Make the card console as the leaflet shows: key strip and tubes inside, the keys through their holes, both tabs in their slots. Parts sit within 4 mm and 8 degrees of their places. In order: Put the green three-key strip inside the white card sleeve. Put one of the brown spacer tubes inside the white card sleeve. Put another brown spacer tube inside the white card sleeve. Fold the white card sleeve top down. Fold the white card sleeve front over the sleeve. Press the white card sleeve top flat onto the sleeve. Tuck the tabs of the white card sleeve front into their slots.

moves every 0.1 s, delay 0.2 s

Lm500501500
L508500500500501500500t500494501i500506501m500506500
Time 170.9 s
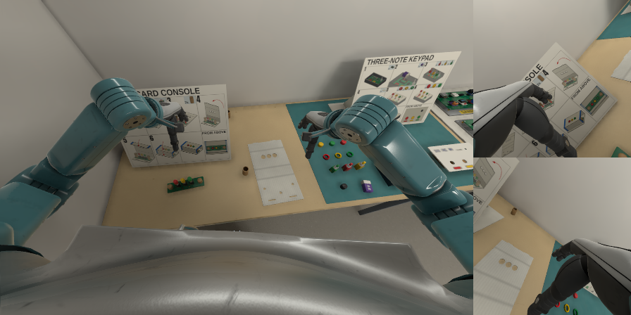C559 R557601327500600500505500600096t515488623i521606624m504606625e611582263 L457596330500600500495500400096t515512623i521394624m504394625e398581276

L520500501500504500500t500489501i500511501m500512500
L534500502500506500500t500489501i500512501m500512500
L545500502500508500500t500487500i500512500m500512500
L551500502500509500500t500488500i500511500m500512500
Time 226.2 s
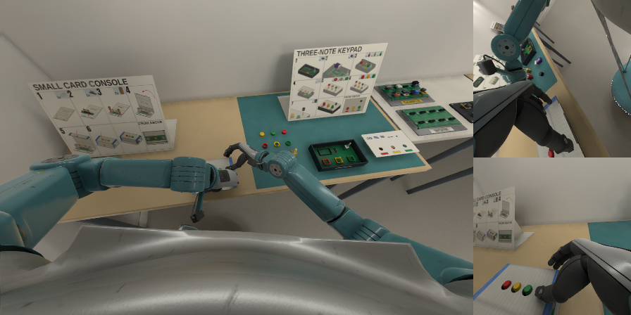C559 R493634325424564488487504599048t517514624i521576625m504578625e581604252 L488627296472595514410479463055t515501625i515406625m506456575e408581285

R500502500503500500500 L500518502
R500501500t499499500i500504500m500502500 L499515503
Rt500494500i500509500m500508500 L499514503i500499500
Rt500493500m500508500 L498515504
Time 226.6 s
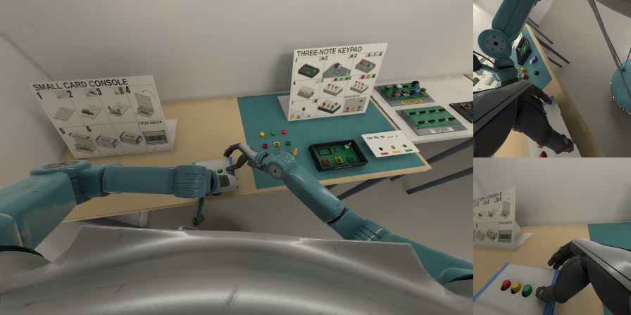C559 R494634325424565489487502599048t515514624i521577625m504578625e581604252 L488633296472595516409479464055t515501625i515407625m506456575e407583282

R500500500501500500500t500493500 L498516505
R500500500t500498500 L498516504i501497500
L498514503
Rm500499500 L499510502e501499501
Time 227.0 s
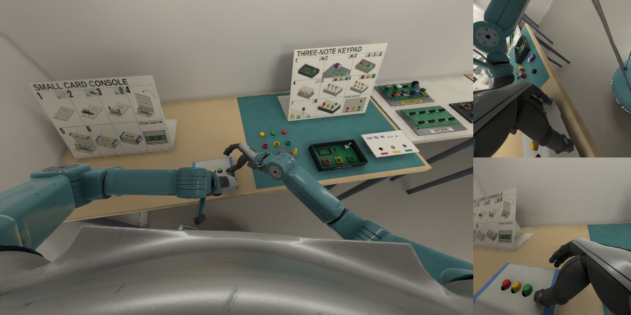C559 R494634325424565490487500599063t515507624i521585625m504586625e581605252 L488638298473595516409480464055t515501625i515407626m506456575e407584281

L499507501
hold
Rm500496499
Li499500499
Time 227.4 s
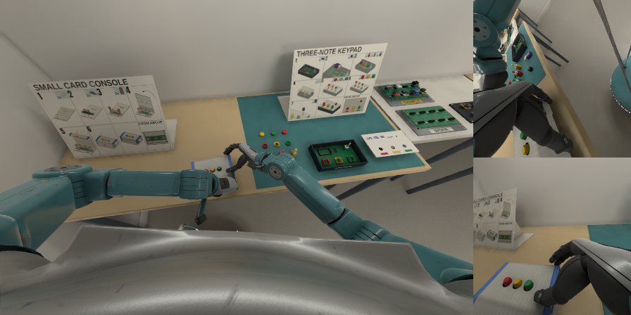C559 R494635326424565490487500599064t516508624i521585625m504588626e581605251 L488642298472595516409479464056t515501625i516405626m506456575e407584280

hold
Rt499500500m500495499 L500499498
L501498493501501500500
Rm500495500 L503494488
L504487486499501500500i499500500
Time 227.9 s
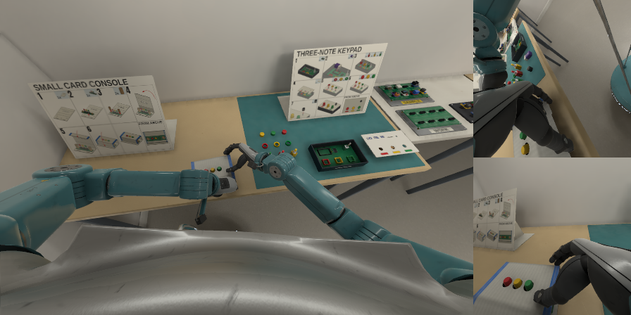C559 R494635326424564490487500599064t516508624i521585625m504588625e581605252 L488642298472595516409479464055t515501625i516405625m506456575e407584280

Rm500496500 L504480489498500500500
Rt498502500 L502475495498498499500
L500478503499496500500
Rt498503500 L499484513500495501500
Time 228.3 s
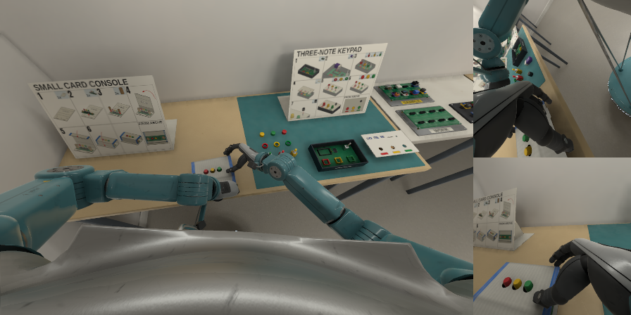C559 R494635325424565490487501599064t516506624i521585625m504586625e582605251 L489637293472595516409479465056t515501625i515405625m506456575e408585281

Rm501498500 L499494516501495501500
Rt498503500 L498505511
Rm500499500 L498512505
Rm500499500 L499513502
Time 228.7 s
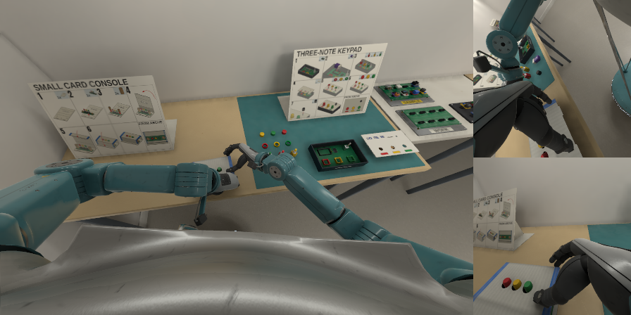C559 R494635325424565490487501599063t516507624i521585625m504584625e581605251 L489630296471595513411479460056t515501625i515405625m506456575e409583283

Rt498503500 L499513503
Rm500499500 L499513504
Rt498502500 L499513504i501500501
Rm500499500 L499513503
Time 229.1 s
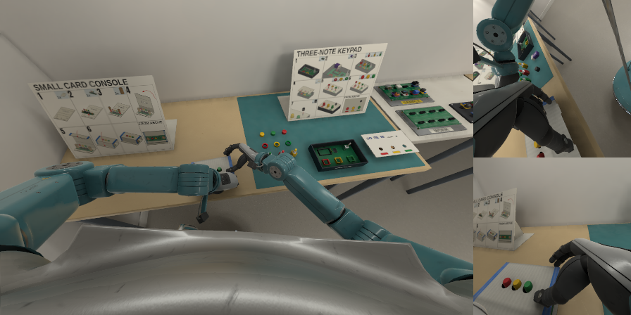C559 R494635325424565490487501599062t515508624i521585625m504585625e581605251 L488635298471595513411479459055t515501625i515406625m506456575e408584282

Rm500499500 L498513503
Rm500499500 L498511504
Rt498500500 L498508503
hold
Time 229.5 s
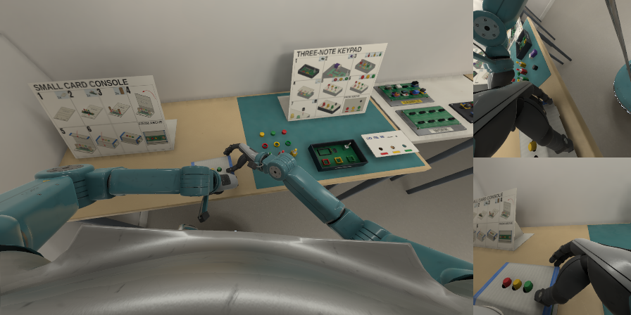C559 R494635326424565490487500599061t515509624i521585625m504586625e581605252 L488640299472595514411480459055t515501625i516406626m506456575e408585281

Li499499499
hold
Rt499499500
hold
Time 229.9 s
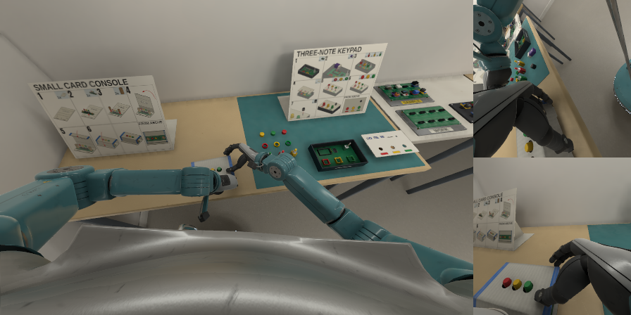C559 R494635325424565490487500599061t515509625i521585625m504586625e581605252 L488641300472595514411479459055t515501625i516406626m506456575e408585280

R500500500499500500500 L499504501503499501500i498499500
R500500500498500500500t499498500 L499506501505499502500
R500499500497500500500 L499505501505500502500
R500498500496500500500t500499500 L499502503
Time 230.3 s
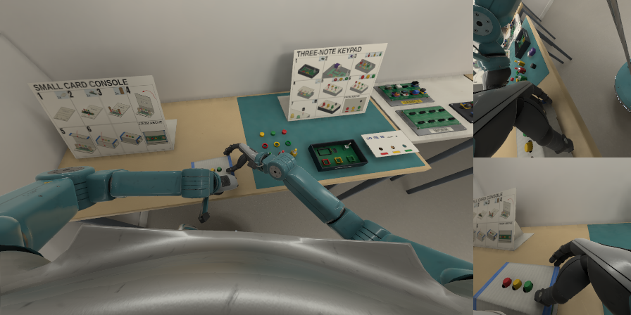C559 R494635325424564489487501599062t515509625i521585625m504586625e581605252 L488642300471594516411480459055t515501625i515406625m506456575e408586280

R500498500496500500500t501500500 L498500505502499501500
R500498500 L498498506503499501500
L498498506e500497504
Rm499495499 L499497507502499501500
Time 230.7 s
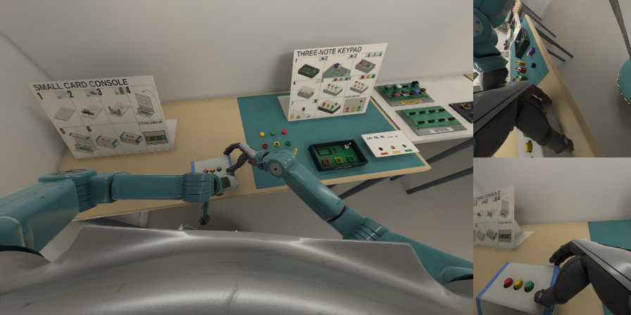C559 R494634325424564486487506599064t515508625i521585625m504588626e581604253 L488642300470593520411481458055t515501625i516406625m506456575e408586279

R500502498m499494499 L499497507502499501500
R500502498500500500500 L499497506
Rm500492499 L498498505502499500500i497498500
R500502498500500499500m500491499 Li497498499
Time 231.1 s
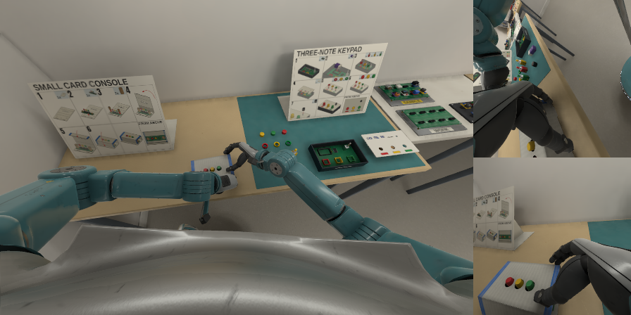C559 R494633325424564487487506599065t515508625i521585625m504590625e581604253 L488641302469593522411481458055t515501625i516406626m506456575e408586280

Rm500491499 L499499503
Rm500490499 Li496499499
hold
Rm499489500 L500500502
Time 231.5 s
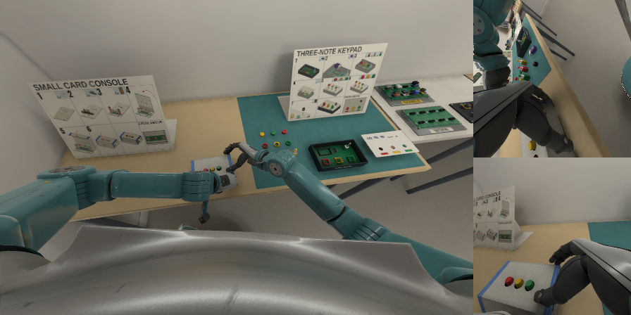C559 R494633325425564487487505599064t515508625i521585625m504589625e581604253 L488641302470593522411481458055t515501625i516406625m506456575e408585280

L500500499i497498499
Rm499489500 L500501496
L501503494
Rm500491499 L501504494
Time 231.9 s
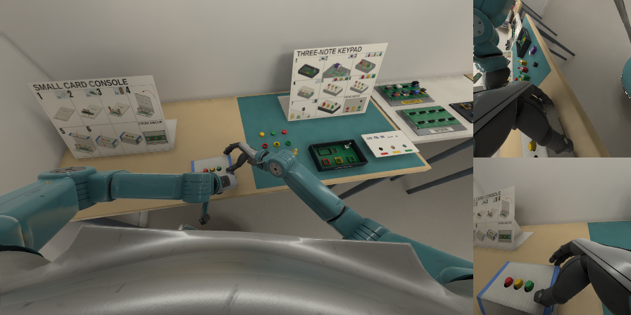C559 R494633325425564487487505599063t515508625i521585625m504586625e581604253 L488641301470593523411481458055t515501625i515407625m506456575e408586280

L501505494i499497500
Rm500494499 L500505496
L500505497i500498500
Rm500496499
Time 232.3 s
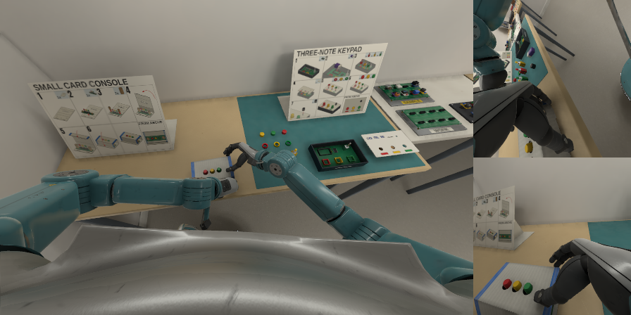C559 R494634325425564487487505599061t515508625i521585625m504582625e581604253 L488643299470592523411482457056t515501625i513405625m506456575e409587279

Rm501497499 Li501500500
Rm501498499
hold
Rm500499500
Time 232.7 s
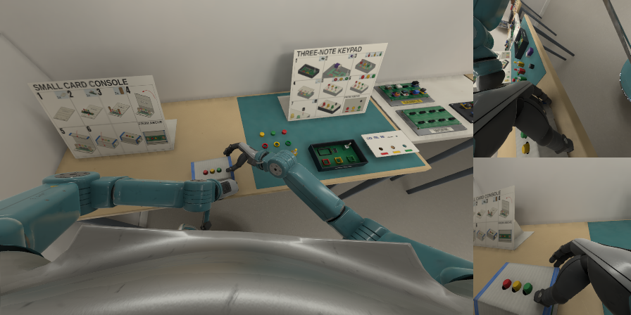C559 R493634325425564487487505599061t515508625i521585625m504582625e581604253 L488644298470592523412482457056t515501625i514405625m506456575e409588278

Rm500499500 Li500501500
Rm499500500
L500500501
L499499503
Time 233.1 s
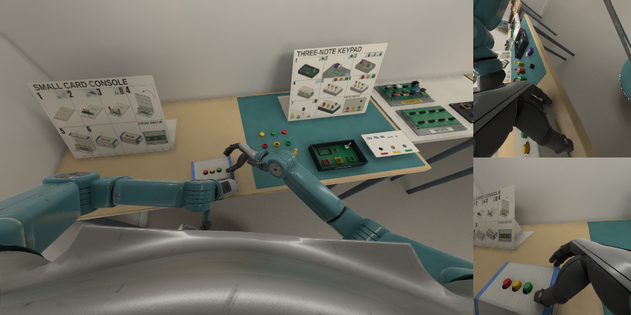C559 R494634325425564487487506599061t515508625i521585625m505584625e581604252 L488643298470592523412482457056t515501625i515405625m506456575e409588278

Rm500499500 L499499504
L499499505
Rm500498500 L499499506
L498499507
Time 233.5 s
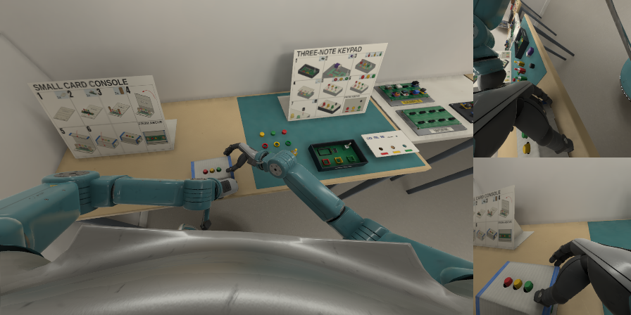C559 R494634325425564487487506599063t515508625i521585625m504586625e581604252 L488643299469592523412481457055t515501625i516406625m506456575e409588278

L498499507i498499500
L498499507
Rm500495500 L499499507
Rm500494500 L499499506i497499499
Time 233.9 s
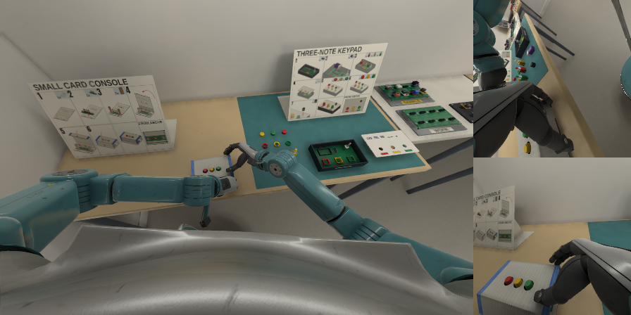C559 R494634325425564487487505599064t515508625i521585625m504589625e581604253 L488643301469592523411481457055t515501625i516406626m506456575e409587279

Rm500493500
Rm500492500
Li497498499
Rm500491500
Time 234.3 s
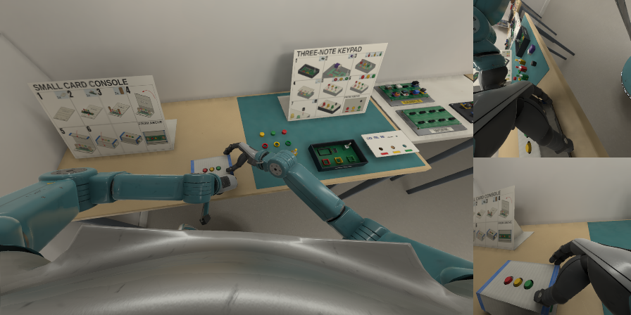C559 R494634325425564487487505599064t515508625i521585625m504589626e581604253 L488643302469592523411481457055t515501625i516406625m506456575e408586279

Rm500491499
Li497498500
Rm499491499
Rm499491499
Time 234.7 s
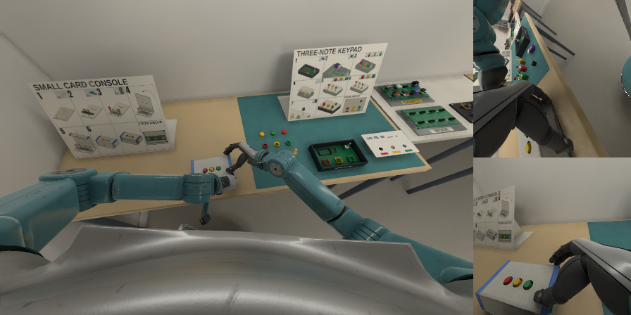C559 R494633325425564487488505599064t515508625i521585625m505588626e581604253 L488643302469592523412481457055t515501625i515406625m506456575e408586279

hold
Rm500491499
L500500502502500500500i497498499
R500502498500500500500t499501500 L500499504504500501500
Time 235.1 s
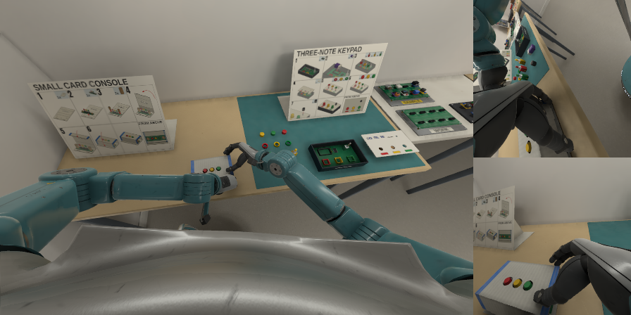C559 R494633325425564487487505599063t516507625i521585625m504586625e581604253 L487643302469592523412481457055t515501625i515406626m506456575e408586279

L500499505505499501500
R500502498501500500500t499501499 L499499506505499500500
Rt498501499 L499499506504499500500
R500503498 L499499506503499500500
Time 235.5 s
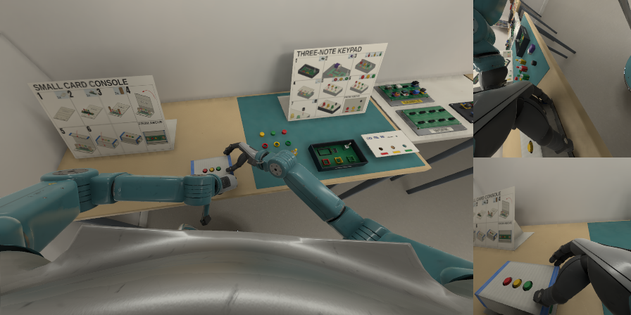C559 R494633325424564487487505599063t516507625i521585625m504586625e581604252 L487643303468591527412482457055t515501625i515406626m506456575e409587279

R500503498500500500500m500492498 L500499505503499500500
R500504498501500500500 L499499505i498498499
Rt497502500 L499499504502499500500m500500499
Rt497502501m500494499
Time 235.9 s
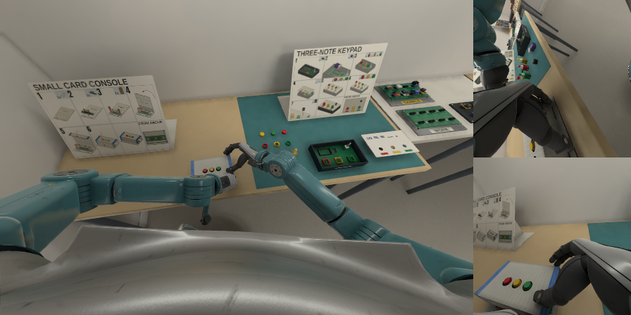C559 R494633325424564488487504599063t516507624i521585625m504585625e581604252 L487643304468590530412483456055t515501625i514406625m506456575e409587279

Rt496502501 Li498498499
hold
hold
Rt496501500 L500500502503499500500
R500504498t495501500 L500501502505499500500
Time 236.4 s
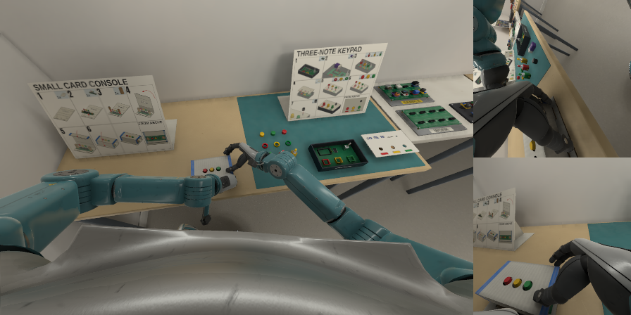C559 R494634325424564488487503599062t516508625i521585625m504585625e582604252 L487643305468590530412483456055t515501625i515406625m506456574e409587279

R500505498 L500501501506499500500m500501501
Rm500494500 L500501500505499501500i499498500
Rt495501499
R500504499 L500500500502499500500
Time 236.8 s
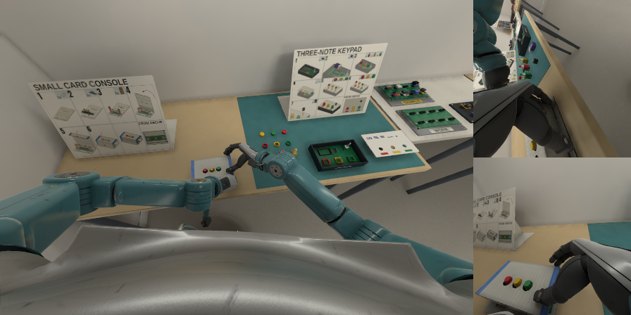C559 R494634325424564489488503599062t516508625i521585625m504585625e582604252 L487643305467588535412485455055t515501625i515406625m506456574e409588278

L501500499m500499499
R500504499 L501500499
R500505499 L501499499500500500500
R499506499 L501499498i499499500
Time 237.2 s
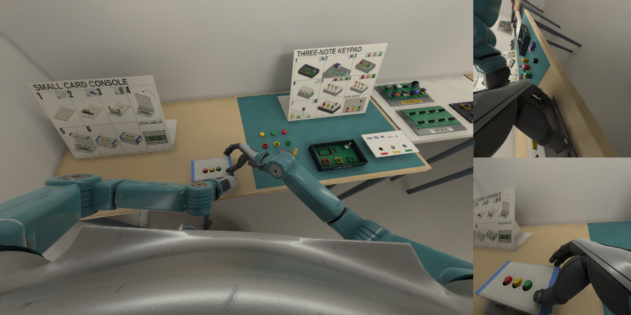C559 R494634325424564488488503599063t516508624i521585625m504585625e582604252 L487643304467587537412486454055t515501625i515405625m506457575e409589277

R499507499t493502500m501495499 L501498497
R499509499t493503500 L500498497i501501501
R499509499m500496499 L500498498
R499508498t492504500m500497500
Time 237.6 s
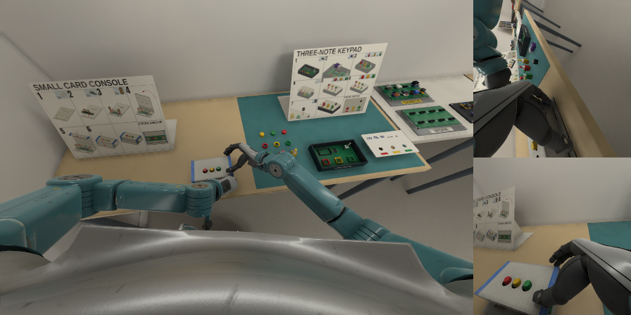C559 R494635326424564488488503599063t517506624i521585625m504584625e581604252 L487643304466587537412486454056t515501625i514404625m506456574e410589277

R499504498t491505499m499498500 L500499500
R499501498500500499500t490506499
R499499499497501499500m499498500
R500497500495501498500m500498500
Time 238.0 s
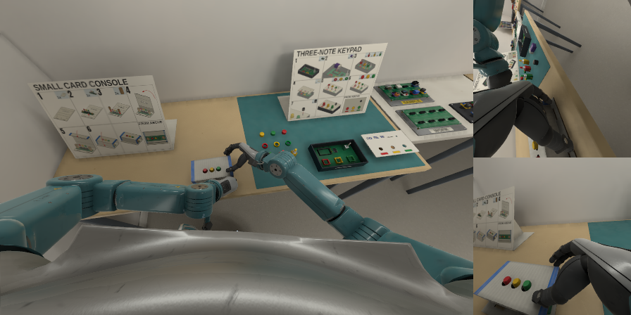C559 R494635326424564488487504599063t517506624i521585625m505584625e582604253 L487642303466587537412486454056t515501625i515405626m506456574e410589277

R500498501497500499500t494504500m500498500
R500499500t497502500 Li500501499
Rt500500501
Rt501500500m500499500
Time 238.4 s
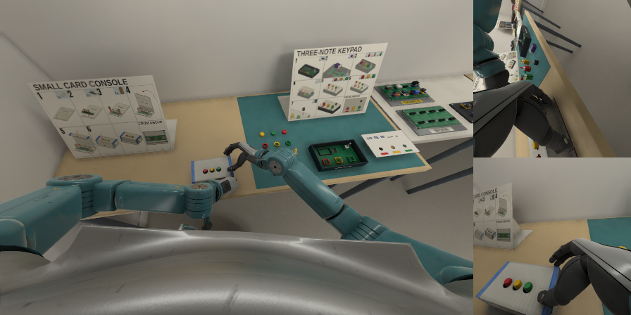C559 R494634326425564485488509599059t509511624i521585625m504585625e581604254 L487642303467587537412486454055t515501625i515405626m506456574e410589277

R500500500t502499500
R500501500t503499500
R500502500501500500500t504498500 L500500501
R500503500502500500500t504498500 Li499499500
R500505500503500501500 L500501502
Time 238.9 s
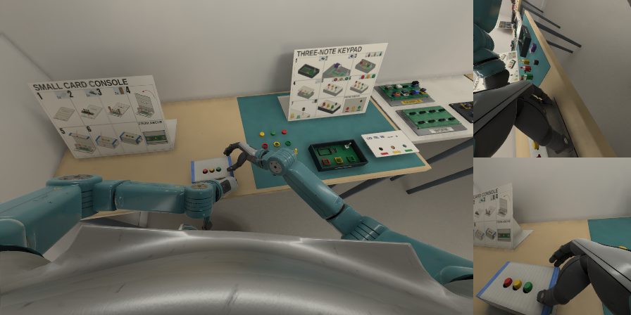C559 R494634326425564485488509599060t511510624i521585625m504585625e581604254 L487642303467587537412486454055t515501625i516406625m506456574e410589277

R500507500505500501500m501500499
R500510499506500501500 L500500500
R500510498505500500500
R499508498t495501500m500501500 L500500498
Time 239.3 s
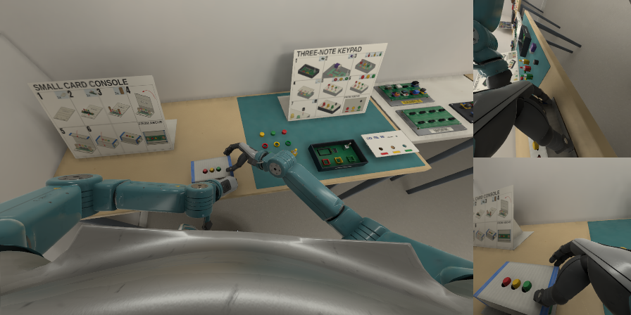C559 R494635326424564488487504599062t517508624i521585625m504585625e581604253 L487643303467587537412486455055t515501625i515406625m506456574e410589277

Rt492501500m499501501 L500501498
Rt490501500 L500501497
R498503499499500499500t489501500 L500500498
R498497501494500498500t487501500 L500499498
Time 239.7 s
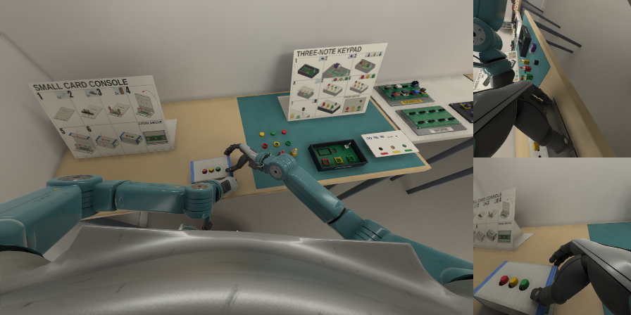C559 R494636326423564490487501599063t522507624i521585625m504586625e582604252 L487642303466587537412486454055t515501625i515406625m506456574e410589277

R498493503491501497500t487501500 L500499499e500498503
R499491504490501498500t489500500
R499493503492500499500t496500500
Rt504500500 L500500499
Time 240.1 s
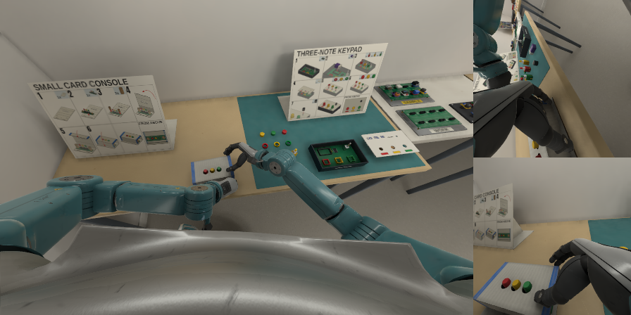C559 R494634326425564485488509599062t512508624i521585625m504586625e581604254 L488642302467587537412486454055t515501625i515406625m506456574e410589277

R500499500t507500500
hold
hold
R501496501 L500500498499500500500
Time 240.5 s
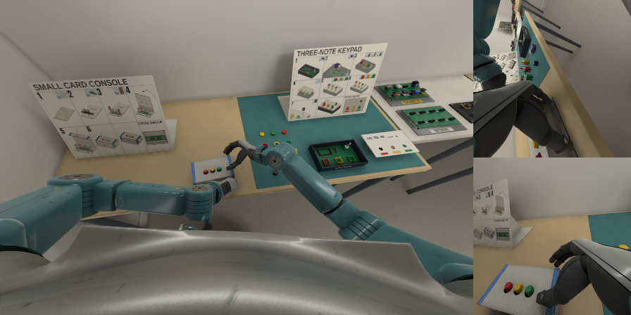C559 R493633327425564480488516598062t512508624i521585625m504586625e580603257 L488642302467587537412486454055t515501625i515406625m506456574e410589277

R503491502t501497500i500503500m500502500 L500497494497500499500
R512483504m500503500 L495487485491500498500
R522477506m500502500 L488477478486500497500t500503499i501497500
R532479506t500493500i500506500m500506500 L480468478485500497500i501496500
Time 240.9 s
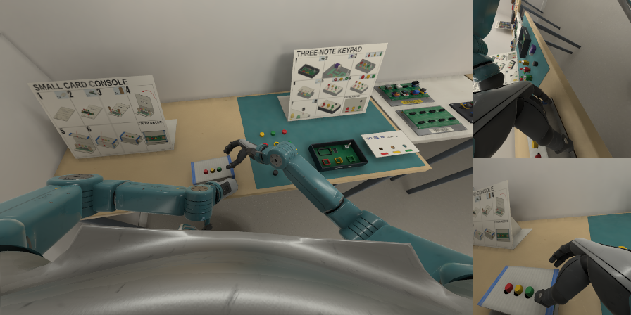C559 R494631327425564480488516598063t515508624i521586625m504586625e580603257 L488642301467587535412485455055t515501625i515406625m506456574e410589277

R535486504t500497500i500502500m500502500 L474464482487500498500t500503500
R531492502t500493500i500507500m500507500 L475469489491500499500t500504500i500497500
R523496501t500491500i500509500m500509500 L480478494495500500500
R513499501 L488489498
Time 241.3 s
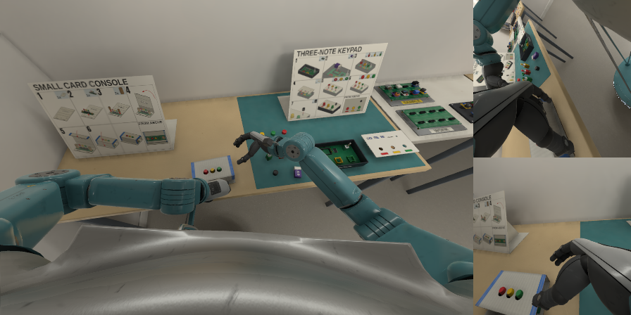C559 R506623329426564480488516598074t515502624i521591625m504591625e589600258 L480630291471594518411481458060t515504624i515402625m506456574e400582277

L496496500
hold
hold
hold
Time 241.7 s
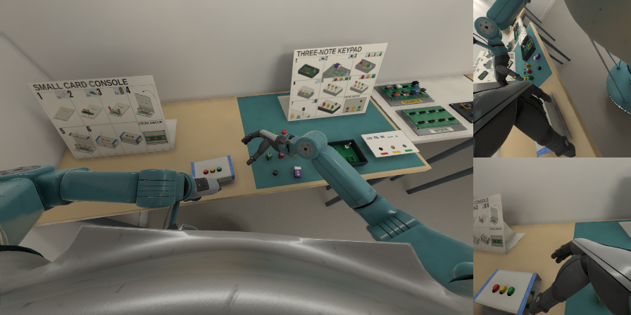C559 R512622330425564480488516598092t515493624i521600625m504600626e594598257 L475624290471595514411479459064t515507624i515400625m506456574e395577276

hold
hold
hold
hold
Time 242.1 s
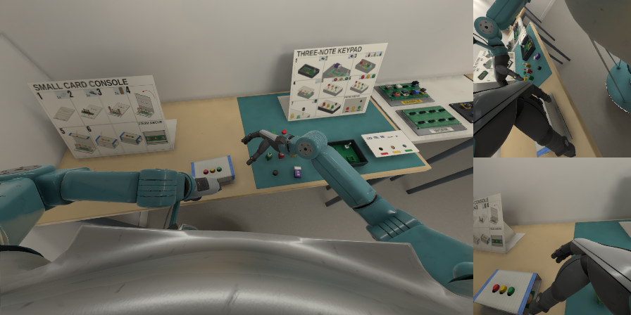C559 R512622330425564480488516598092t515493624i521600625m504600626e594598257 L475624290471595514411479459064t515507624i515400625m506456574e395578276

hold
hold
hold
hold
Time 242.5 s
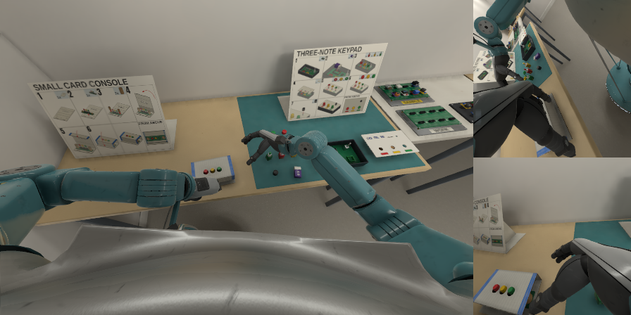C559 R512622330425564480488516598092t515493624i521600625m504600626e594598257 L475624290471595514411479459064t515507624i515400625m506456574e395578276

done
